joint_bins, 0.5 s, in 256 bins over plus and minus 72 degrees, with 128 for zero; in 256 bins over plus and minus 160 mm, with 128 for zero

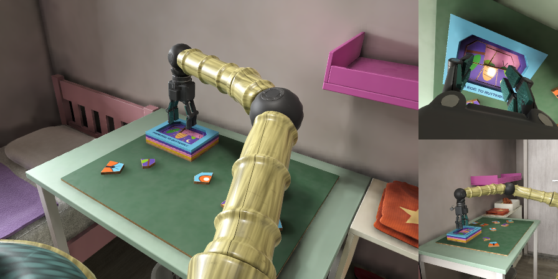R joints 108 24 72 59 -70 -89 66, 967 -174 97, 1 1 -100, -56 -83 -1, 68. Torso joints 414. Camera -114 -228 619, 87 -4 -49, -3 -100 2

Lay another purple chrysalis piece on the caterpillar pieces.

128 128 128 128 128 128 128 154 128
